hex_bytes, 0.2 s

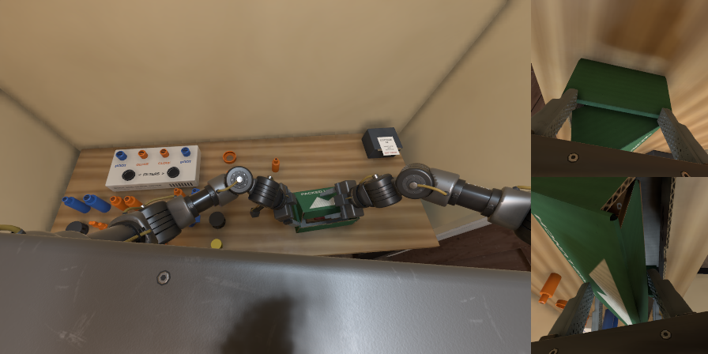R 210 721 275, -48 86 13, 15 23 -96, 66. L 98 753 272, 49 87 8, -14 -1 99, 99. Base. Head 4 62. Camera 835, 0 88 47, 100 0 0

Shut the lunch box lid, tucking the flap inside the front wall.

82288A83D7387FB86367980080080080080080018A800800800800800
